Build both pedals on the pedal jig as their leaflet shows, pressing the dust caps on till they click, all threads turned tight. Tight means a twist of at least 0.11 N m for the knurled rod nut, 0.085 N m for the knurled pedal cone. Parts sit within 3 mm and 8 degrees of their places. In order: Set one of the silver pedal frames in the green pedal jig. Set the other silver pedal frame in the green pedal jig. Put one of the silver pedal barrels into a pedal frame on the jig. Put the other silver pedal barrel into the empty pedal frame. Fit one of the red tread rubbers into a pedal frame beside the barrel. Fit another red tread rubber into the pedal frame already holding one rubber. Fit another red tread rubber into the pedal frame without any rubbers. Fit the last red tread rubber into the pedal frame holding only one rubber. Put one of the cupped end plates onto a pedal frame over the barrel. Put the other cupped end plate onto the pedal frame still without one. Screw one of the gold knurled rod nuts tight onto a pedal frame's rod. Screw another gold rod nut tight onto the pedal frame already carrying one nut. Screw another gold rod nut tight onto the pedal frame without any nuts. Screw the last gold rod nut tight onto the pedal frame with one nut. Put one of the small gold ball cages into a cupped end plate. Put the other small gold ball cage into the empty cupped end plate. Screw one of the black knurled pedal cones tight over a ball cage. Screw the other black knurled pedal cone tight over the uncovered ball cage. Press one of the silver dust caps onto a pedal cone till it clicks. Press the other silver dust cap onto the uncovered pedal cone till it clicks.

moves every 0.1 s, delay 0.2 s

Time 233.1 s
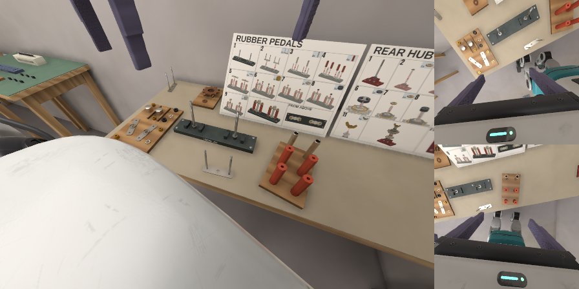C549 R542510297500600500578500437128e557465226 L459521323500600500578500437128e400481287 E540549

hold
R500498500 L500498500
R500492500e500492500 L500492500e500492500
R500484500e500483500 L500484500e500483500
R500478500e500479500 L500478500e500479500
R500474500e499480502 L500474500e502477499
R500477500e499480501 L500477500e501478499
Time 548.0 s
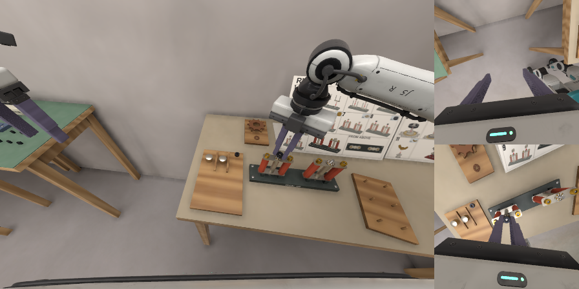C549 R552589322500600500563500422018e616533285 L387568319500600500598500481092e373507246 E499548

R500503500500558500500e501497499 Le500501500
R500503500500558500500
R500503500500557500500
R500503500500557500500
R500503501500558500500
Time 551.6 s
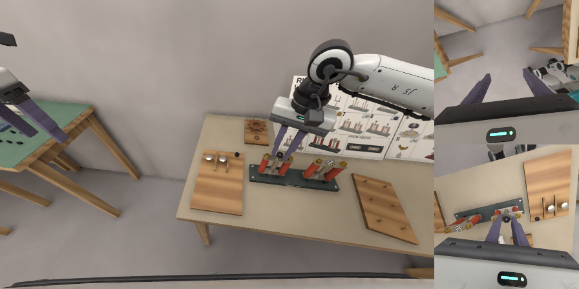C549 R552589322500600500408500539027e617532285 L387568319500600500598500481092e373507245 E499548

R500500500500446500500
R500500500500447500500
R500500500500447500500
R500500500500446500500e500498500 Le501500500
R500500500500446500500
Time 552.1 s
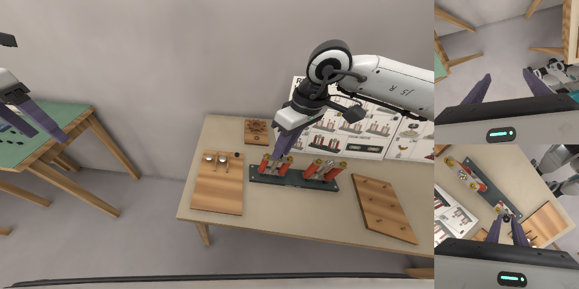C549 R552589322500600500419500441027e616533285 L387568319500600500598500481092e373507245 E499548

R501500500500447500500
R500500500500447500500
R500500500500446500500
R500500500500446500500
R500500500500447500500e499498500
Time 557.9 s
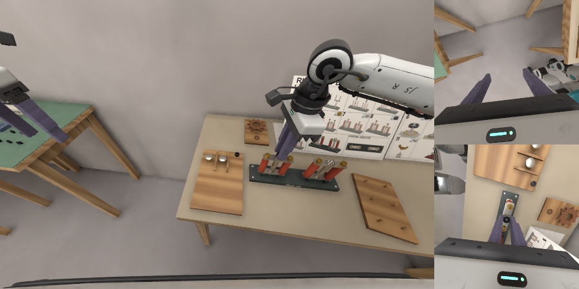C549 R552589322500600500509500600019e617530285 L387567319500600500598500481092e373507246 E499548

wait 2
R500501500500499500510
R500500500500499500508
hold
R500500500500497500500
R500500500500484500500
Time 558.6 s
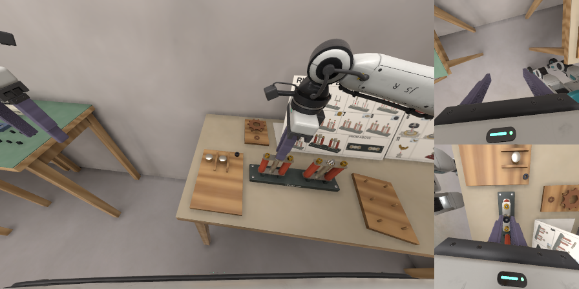C549 R552589322500600500529500596019e617530285 L387567319500600500598500481092e373507245 E499548

R500499501500469500500
R500500501500457500500
R500500500500449500500
R500500499500447500500
R500500500500447500500e500499500
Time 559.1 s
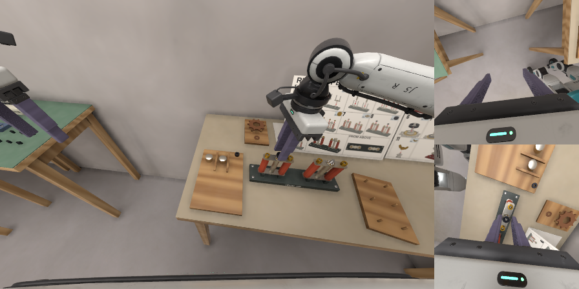C549 R552589322500600500486500599027e616531285 L387567319500600500598500481092e373507245 E499548

R500500500500446500500
R500500500500446500500
R500501500500446500500
R500500500500446501500
R500500500500447500500
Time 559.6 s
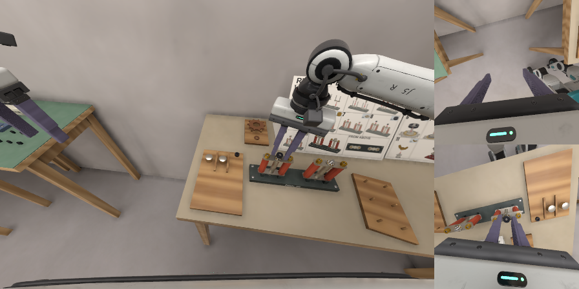C549 R552589322500600500408500539027e616532285 L387568319500600500598500481092e373507245 E499548

R501500500500447500500e499497500
R500500500500446500500
R500500500500446500500
R500500500500447500500
R500500500500447500500
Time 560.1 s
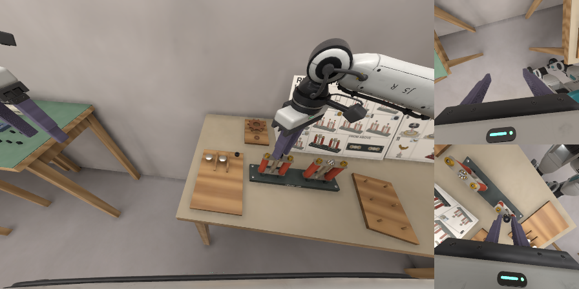C549 R552589322500600500420500441027e616531285 L387567319500600500598500481092e373507245 E499548

R500501500500446500500
R500501500500446500500
R500500500500447500500
R500499500500447500500e500499501
R500500500499446500500
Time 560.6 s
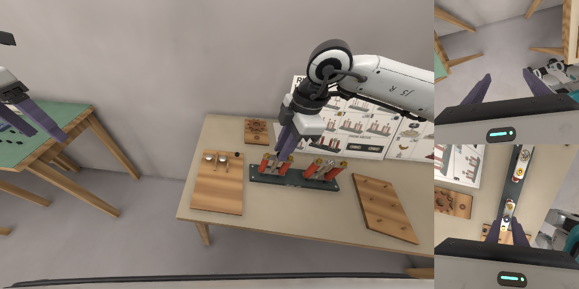C549 R552589322500600500510500401027e616533285 L387567319500600500598500481092e373507245 E499548

R500500500500446500500
R500500500500446500500
R501500500500447499500e500498501
R500500500500447500500
R499500500500446500500
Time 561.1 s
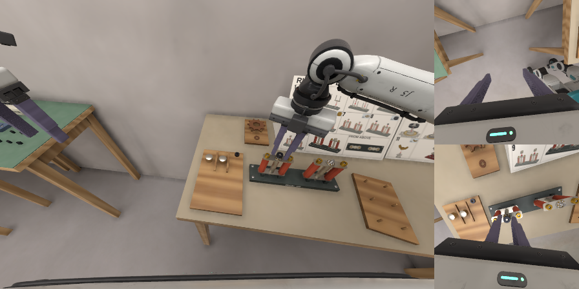C549 R552589322500600500591500458027e616534285 L387568319500600500598500481092e373507245 E499548

R500501500500446500500
R500501500500448500500
R500500500500454500500
R500499500500462500500
R500500500500478500500
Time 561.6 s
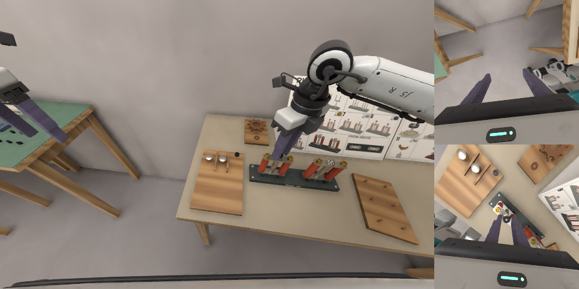C549 R552589322500600500583500555027e616534285 L387568319500600500598500481092e373507245 E499548

R500500500500493499500
hold
R500500500500500500500
hold
R500500500500500500473
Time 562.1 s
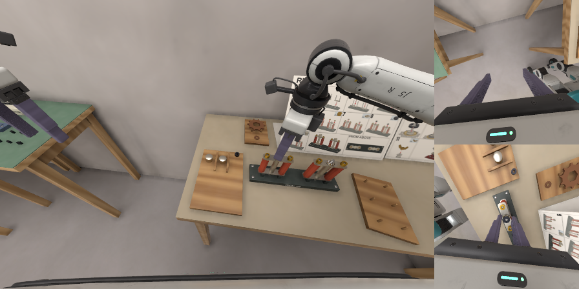C549 R552589322500600500558500582027e616534285 L387568319500600500598500481092e373507245 E499548

hold
hold
hold
hold
hold
R500500500500503500500
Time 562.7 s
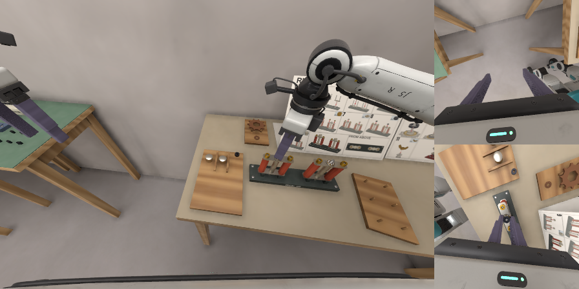C549 R552589322500600500558500582019e616534285 L387568319500600500598500481092e373507245 E499548

R500501500500516500500e502496499
R500501500500531500500
R501502500500543500500
R501503500500550500500
R500503500500553500500
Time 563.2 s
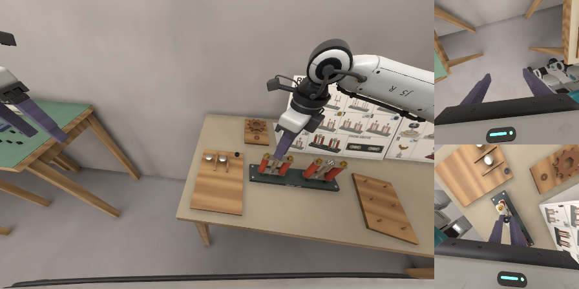C549 R552589322500600500576500565018e616533285 L387567319500600500598500481092e373507245 E499548

R500503500500554500500
R500503500500554500500
R500503500500554500500
R500503500500554500500e502498499
R500503500500553500500
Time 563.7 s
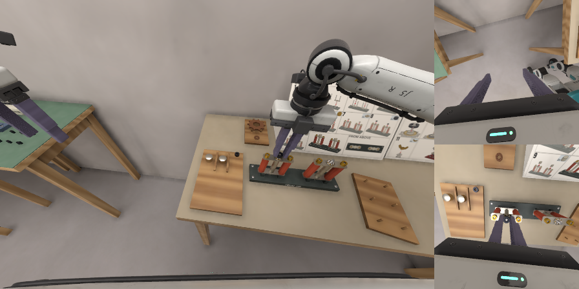C549 R552589322500600500592500460018e616534285 L387567319500600500598500481092e373507246 E499548

R500503500500553500500
R499503500500554500500
R499503500500554500500
R499503500500553500500
R499503500501553500500e501499500
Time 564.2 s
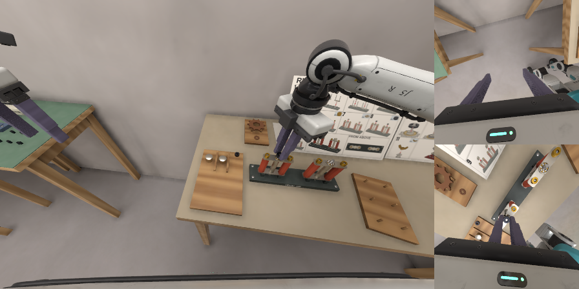C549 R552589322501600500523500403018e616533285 L387568319500600500598500481092e373507246 E499548

R499503501501554500500
R499503501500554501500
R499503501500554501500
R499503501501554500500e501498499 Le500500499
R499503501501553500500
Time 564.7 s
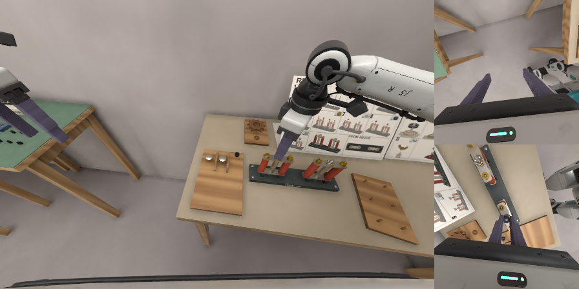C549 R552589322500600499421500438018e616533285 L387568319500600500598500481092e373507246 E499548

R500503501500553500500
R500503501500554500500
R500503501501554500500
R500503501501554500500
R500503501500554500500e501498499
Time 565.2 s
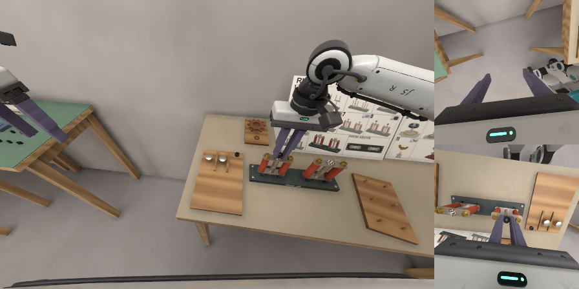C549 R552589322500600499403500526018e616532285 L387568319500600500598500481092e373507246 E499548

R500503501500553500500
R500503501500553500500
R501503501500553500500
R501503501500547500500
R501503501500538500500
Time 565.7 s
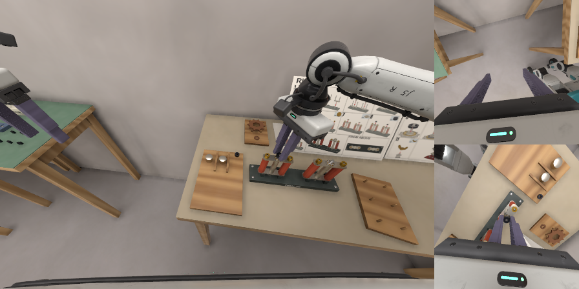C549 R552590322500600500473500596018e617532285 L387568319500600500598500481092e373507246 E499548

R501503501500522500500
hold
hold
R501501500501500500510
R501500500501500500509
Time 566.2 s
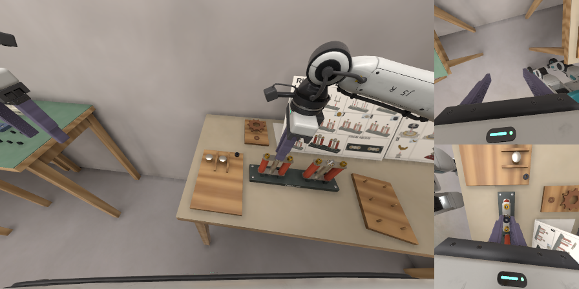C549 R552590322500600500529500596018e617532285 L387568319500600500598500481092e373507246 E499548

hold
R501500500500497499500
R501500500500484499500e500497500
R499499501500468500500
R499499501500457500500
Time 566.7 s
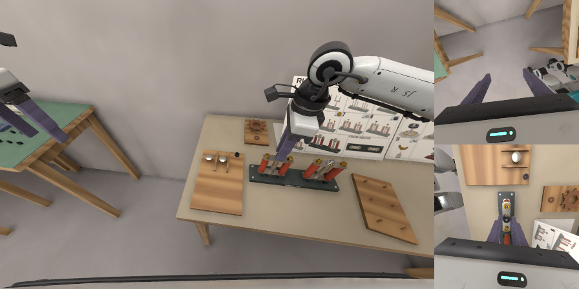C549 R552590322500600500527500596027e617532285 L387568319500600500598500481092e373507245 E499548

R500500500500450500500
R500500500500447500500
R500500500500446500500
R500501500500446500500
R500501500500447500500e500498500 Le501500500
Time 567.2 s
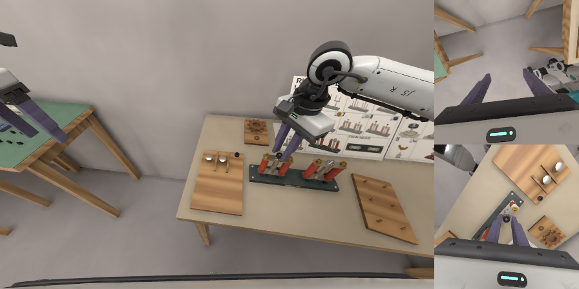C549 R552589322500600500448500585027e616532285 L387568319500600500598500481092e373507245 E499548

R500500500500447500500
R500499500500446500500
R500500500500446500500
R500501500500447500500
R500500500500447500500
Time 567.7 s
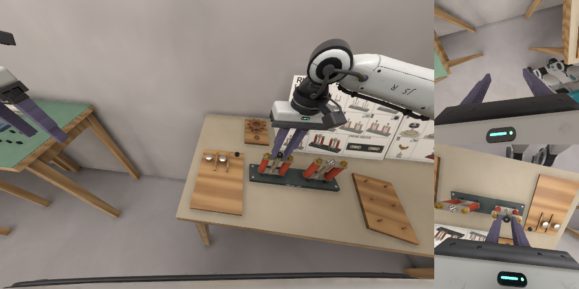C549 R552589322500600500400500499027e616532285 L387567319500600500598500481092e373506245 E499548

R500500500500446500500
R500500500500446500500e500499501
R500500500500447500500
R500500500500447500500
R500500500500446500500
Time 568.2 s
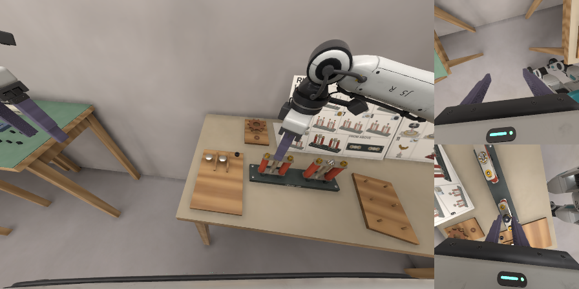C549 R552589322500600500450500413027e616533285 L387567319500600500598500481092e373506245 E499548

R500500500500446500500
R500500499500447499500
R500500500500447499500e500497501
R500500500499446500500
R500500500499446500500
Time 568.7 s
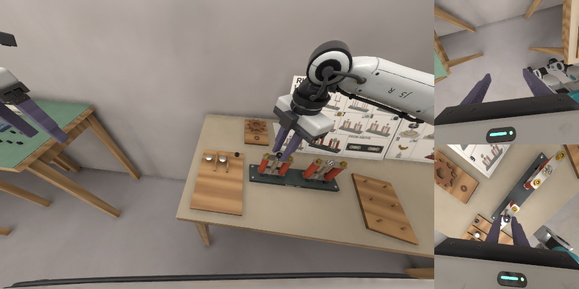C549 R552589322500600500549500413027e616534285 L387568319500600500598500481092e373506245 E499548

R500500500500447500500
R500500500500447500500
R500500500500446500500
R500500500500446500500
R500500500500448500500e500498500
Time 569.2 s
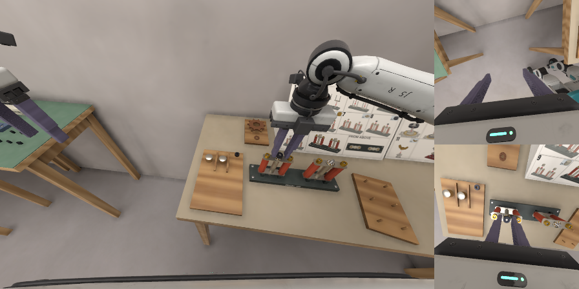C549 R552589322500600500600500507027e616534285 L387568319500600500598500481092e373506245 E499548

R500500500500454500500
R500500500500462500500
R500500500500478500500
R500500500500493500500
hold
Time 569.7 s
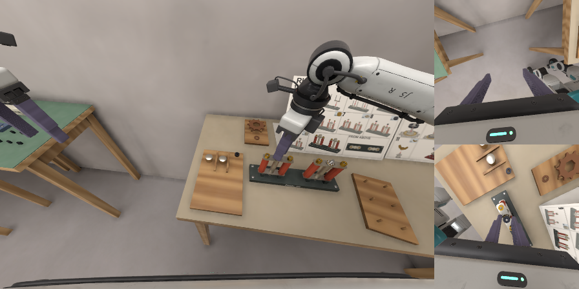C549 R552589322500600500560500580027e616534285 L387568319500600500598500481092e373506245 E499548

hold
R500500500500500500473
hold
hold
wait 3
R500500500500509500500
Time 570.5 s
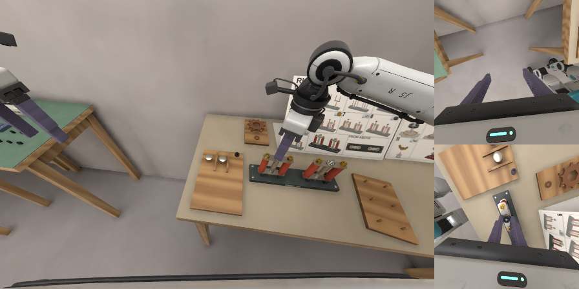C549 R552589322500600500558500581020e616534285 L387568319500600500598500481092e373506245 E499548

R500501500500524500500
R500502500500538500500
R500502500500547500500
R500503500500552500500
R500503500500554500500e499497501
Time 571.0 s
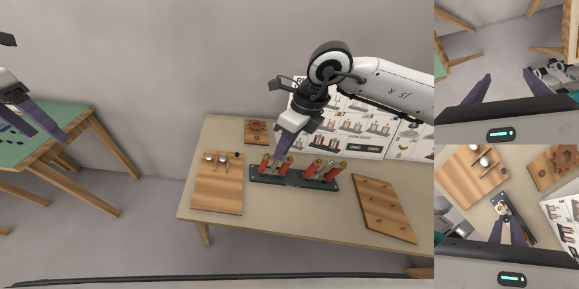C549 R552589322500600500582500557019e616535285 L387568319500600500598500481092e373506245 E499548

R500503500500554500500
R500503500500554500500
R500503500500554500500
R500503500500553500500
R500503500500553500500
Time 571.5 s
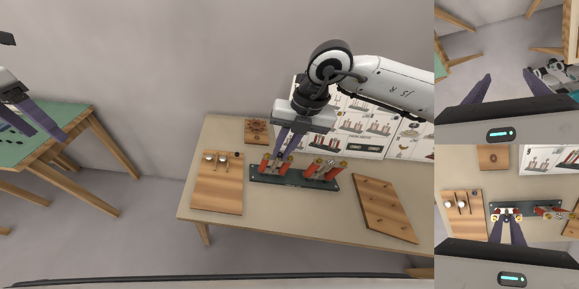C549 R552589322500600500587500451019e616533285 L387567319500600500598500481092e373506245 E499548

R500503500500554500500
R500503500500554500500e501498500
R500503500500554500500
R500503500500554500500
R500503500500554500500
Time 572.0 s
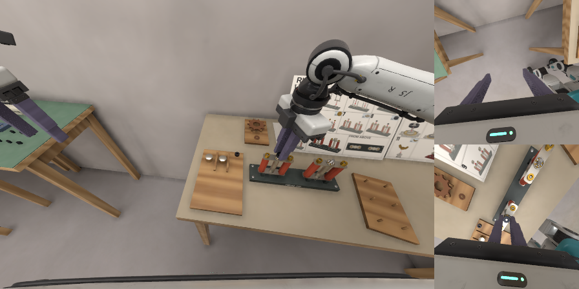C549 R552589322501600500513500401019e616533285 L387567319500600500598500481092e373506245 E499548

R500503500500554500500
R500503501500554500500
R500503501500554500500e501499500
R500503501501554500500
R500503501501553500500
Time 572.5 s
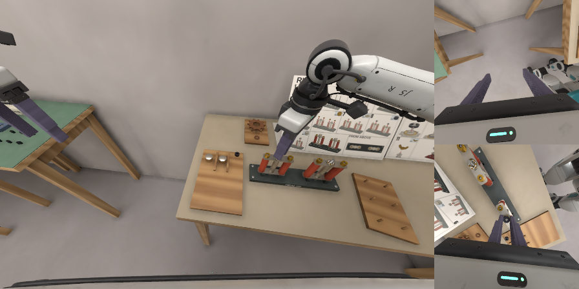C549 R552589322500600499421500439019e616533286 L387567319500600500598500481092e373506245 E499548

R500503501500553500500
R500503501500554500500e501499500
R500503501500554500500
R500503501501554500500
R500503501501554500500
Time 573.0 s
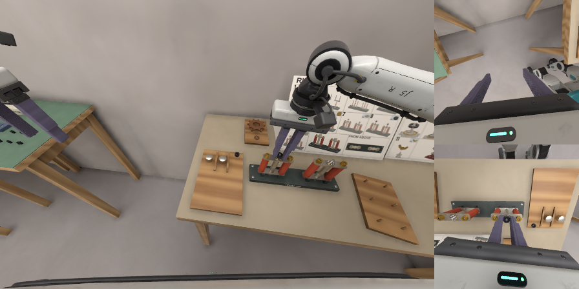C549 R552589322500600500407500536019e616533285 L387568319500600500598500481092e373506245 E499548

R500503501500554500500e501498499 Le500501500
R500503501500554500500
R500503501500550500500
R500503501500543500500
R500503501500531500500
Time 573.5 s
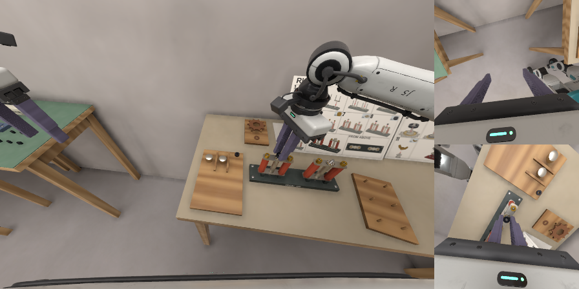C549 R552589322500600500484500599019e617532285 L387568319500600500598500481092e373506245 E499548

R500503501500514500500
hold
hold
R500501500500500500510
R500500500500500500508
